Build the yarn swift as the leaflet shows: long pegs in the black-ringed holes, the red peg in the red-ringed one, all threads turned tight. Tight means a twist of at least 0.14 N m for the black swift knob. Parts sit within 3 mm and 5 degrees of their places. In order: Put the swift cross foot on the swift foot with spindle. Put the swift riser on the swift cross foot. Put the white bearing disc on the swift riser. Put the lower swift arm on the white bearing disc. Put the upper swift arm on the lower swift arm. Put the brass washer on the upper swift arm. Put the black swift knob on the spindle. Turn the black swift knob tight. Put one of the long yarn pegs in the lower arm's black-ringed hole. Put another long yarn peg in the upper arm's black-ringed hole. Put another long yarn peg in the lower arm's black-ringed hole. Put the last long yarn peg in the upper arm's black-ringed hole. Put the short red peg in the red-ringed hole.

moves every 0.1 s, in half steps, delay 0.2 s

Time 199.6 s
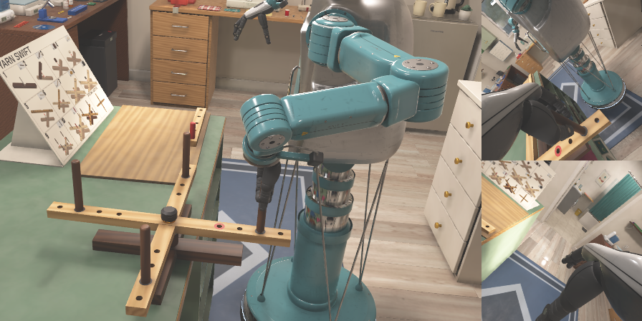C527 R520602697500600500402500520096t515488623i521606624m504606625e610526700 L520617449499600498493498400015t515468624i524439625m506438625e579559450

L494418519503500501500e501468502
L483440555
L473466586
L469484600
L469496604
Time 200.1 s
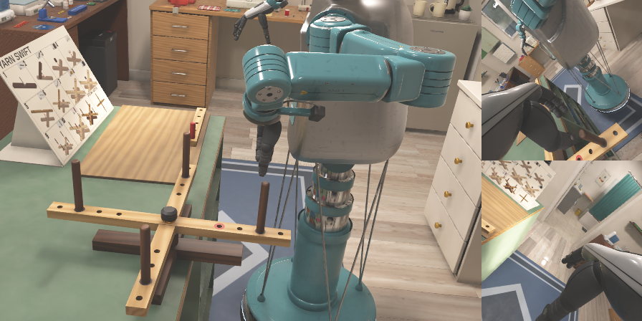C527 R520602697500600500402500520096t515488623i521606624m504606625e610527700 L517600459499600499493499400041t515481624i524425625m506425625e580554450

L467500607502500499500
L465502607
L465504607
L467508607
L467514607
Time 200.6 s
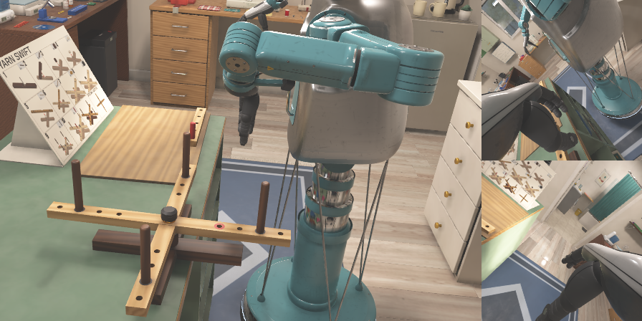C527 R520602697500600500402500520096t515488623i521606624m504606625e610527700 L508600486500600498493498400042t515481624i524425625m506424625e571554448

L467518605
L467522605
L467526605503500501500
L467530605
L467532605
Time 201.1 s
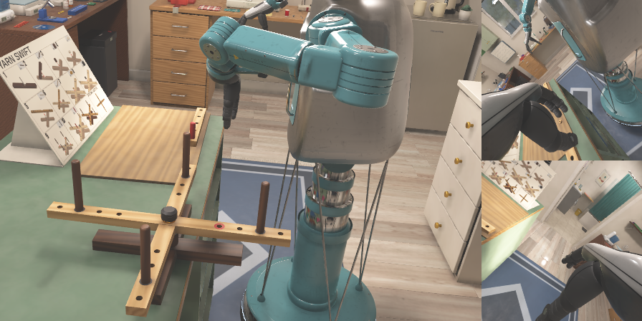C527 R520602697500600500402500520096t515488623i521606624m504606625e610527700 L500604514500600499493499400042t515481624i524425625m506424625e549556446

L468534602503500501500
L468534602
L468536602e392530548
L468538602
L467540600
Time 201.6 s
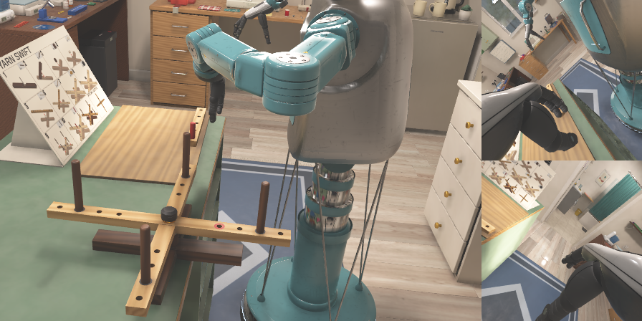C527 R520602697500600500402500520096t515488623i521606624m504606625e610527700 L491613540500600500493500400042t515481624i524425625m506424625e520564454

L469542600
L467544600503500501500
L468544596
L470542591
L475534574
